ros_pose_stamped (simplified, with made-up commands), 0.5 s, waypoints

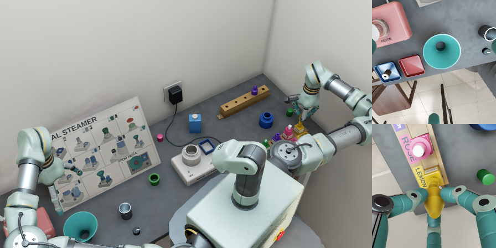R 187 -622 124, 0 0 -100, 45 -89 0, 19, tips 0 -17 146, 15 8 147, -16 9 146. L 515 286 284, 0 0 -100, 0 -100 0, 142, tips 0 82 147, 71 -41 147, -71 -41 147. Base. Camera -239 459 1378, 45 -45 -77, -72 -70 -2
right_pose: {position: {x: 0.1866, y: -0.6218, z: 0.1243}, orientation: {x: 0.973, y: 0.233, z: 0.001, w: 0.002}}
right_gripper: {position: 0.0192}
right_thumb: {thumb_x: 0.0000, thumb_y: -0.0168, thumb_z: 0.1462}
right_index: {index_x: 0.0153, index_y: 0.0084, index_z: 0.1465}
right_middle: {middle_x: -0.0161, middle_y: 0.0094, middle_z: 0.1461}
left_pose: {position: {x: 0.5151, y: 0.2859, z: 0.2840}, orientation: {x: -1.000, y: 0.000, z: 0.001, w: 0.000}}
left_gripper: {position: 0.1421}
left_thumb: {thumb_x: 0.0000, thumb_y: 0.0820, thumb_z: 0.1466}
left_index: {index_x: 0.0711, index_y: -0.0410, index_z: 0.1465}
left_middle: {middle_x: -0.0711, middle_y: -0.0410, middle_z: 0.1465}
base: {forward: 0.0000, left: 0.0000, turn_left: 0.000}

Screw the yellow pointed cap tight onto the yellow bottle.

right_pose: {position: {x: 0.1854, y: -0.6202, z: 0.1002}, orientation: {x: 0.973, y: 0.233, z: 0.001, w: 0.002}}
right_gripper: {position: 0.0047}
right_thumb: {thumb_x: 0.0000, thumb_y: -0.0080, thumb_z: 0.1425}
right_index: {index_x: 0.0048, index_y: 0.0019, index_z: 0.1413}
right_middle: {middle_x: -0.0060, middle_y: 0.0028, middle_z: 0.1408}
left_pose: {position: {x: 0.5151, y: 0.2858, z: 0.2843}, orientation: {x: -1.000, y: 0.000, z: 0.001, w: 0.000}}
base: {forward: 0.0000, left: -0.0001, turn_left: 0.000}
